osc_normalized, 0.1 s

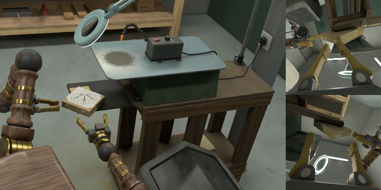R 388 360 29, 17 98 -3, -99 17 -1, 100. L 284 503 31, 95 -31 -9, 30 95 -6, 20. Camera -196 -766 1047, 49 67 -57, 85 -52 12

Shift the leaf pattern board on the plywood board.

[-0.018, -0.112, 0.013, 0.000, 0.000, 0.000, -1.00, 0.020, -0.096, 0.002, -0.009, 0.025, -0.044, 0.60]
